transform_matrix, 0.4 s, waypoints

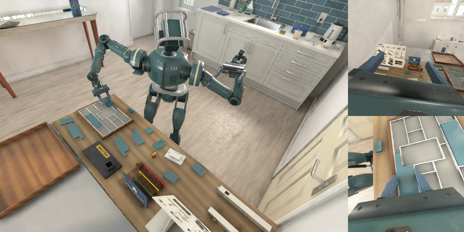R 278 -377 39, 34 59 -73, 87 -49 0, 49. L 323 380 455, 95 -32 -7, -32 -93 -18, 110. Base. Camera 1170 239 936, -71 -9 -70, -22 97 9
right matrix: 0.360 0.869 0.340 0.278 0.637 -0.495 0.591 -0.377 0.682 0.004 -0.732 0.039; gripper: 0.049
left matrix: 0.007 -0.325 0.946 0.323 -0.193 -0.928 -0.317 0.380 0.981 -0.181 -0.070 0.455; gripper: 0.110
base: 0.000 0.000 0.000

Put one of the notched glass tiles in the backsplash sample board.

right matrix: 0.357 0.872 0.335 0.278 0.641 -0.489 0.591 -0.377 0.679 0.004 -0.734 0.036; gripper: 0.040
left matrix: 0.007 -0.325 0.946 0.323 -0.194 -0.928 -0.317 0.380 0.981 -0.181 -0.070 0.455
